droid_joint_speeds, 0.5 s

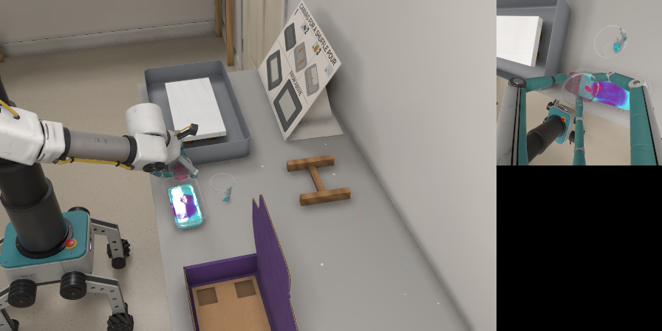R joints 56 70 -90 89 -72 39 -72, 508 -293 108, 23 44 -87, -23 -84 -49, 50, tips 0 -31 199, 27 16 199, -27 16 199. Torso joints 526. Base. Camera 491 -1323 1044, 14 73 -67, 98 -19 0

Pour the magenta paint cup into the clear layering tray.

[0.35, -0.22, -0.18, 0.05, -0.64, 0.50, 0.42, 0.80, 0.000, 0.000, 0.000, 0.000, 0.000, 0.000, 0.000, 0.000, 0.000, 0.000, 0.000, 0.000, 0.000]
